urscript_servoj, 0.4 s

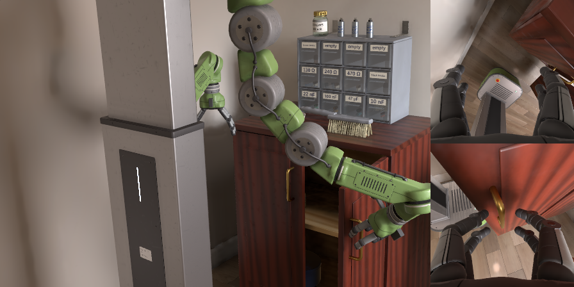R joints 69 4 26 43 83 -141 3, 279 -405 627, 21 69 -69, 96 -29 0, 46, tips 18 -31 146, 18 31 147, -18 31 146, -18 -31 147. L joints 14 -20 60 74 118 150 -131, 442 289 797, 0 0 -100, 58 -82 0, 126, tips 18 74 147, 18 -74 147, -18 -74 147, -18 74 147. Torso joints 636. Camera -1045 -1058 1349, 71 64 -29, 66 -75 -5
servoj([1.2050, 0.0636, 0.4592, 0.7461, 1.4499, -2.4673, 0.0604]) # right
rq_move(162) # right
set_thumb([0.018, -0.031, 0.146]) # right
set_index([0.018, 0.031, 0.147]) # right
set_middle([-0.018, 0.031, 0.146]) # right
set_ring([-0.018, -0.031, 0.147]) # right
servoj([0.2480, -0.3498, 1.0463, 1.2903, 2.0575, 2.6227, -2.2860]) # left
rq_move(0) # left
set_thumb([0.018, 0.074, 0.147]) # left
set_index([0.018, -0.074, 0.147]) # left
set_middle([-0.018, -0.074, 0.147]) # left
set_ring([-0.018, 0.074, 0.147]) # left
set_torso([0.636])

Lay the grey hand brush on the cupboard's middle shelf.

servoj([1.1771, -0.1159, 0.7889, 0.7935, 1.5776, -2.6332, 0.2749]) # right
rq_move(161) # right
set_middle([-0.018, 0.031, 0.147]) # right
servoj([0.2491, -0.3491, 1.0456, 1.2899, 2.0583, 2.6221, -2.2864]) # left
